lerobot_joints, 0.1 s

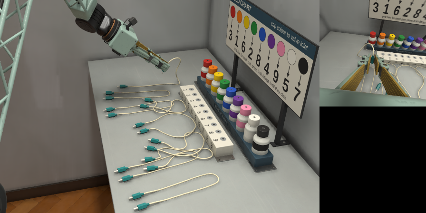R joints 25 39 102 -77 46 -52, 725 -595 985, -2 -77 -64, -100 3 0, 14. Torso joints 37. Base. Camera -559 -277 1630, 82 -19 -54, -24 -97 -1
{"j1.pos": 25.5, "j2.pos": 39.4, "j3.pos": 101.6, "j4.pos": -77.5, "j5.pos": 46.3, "j6.pos": -52.5, "grip.pos": 8, "t1.pos": 36.9, "forward.pos": 0.0, "left.pos": 0.0, "turn_left.pos": 0.0}

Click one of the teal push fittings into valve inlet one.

{"j1.pos": 25.8, "j2.pos": 41.8, "j3.pos": 106.2, "j4.pos": -94.0, "j5.pos": 54.1, "j6.pos": -36.9, "grip.pos": 0, "t1.pos": 36.8, "forward.pos": 0.0, "left.pos": 0.0, "turn_left.pos": 0.0}
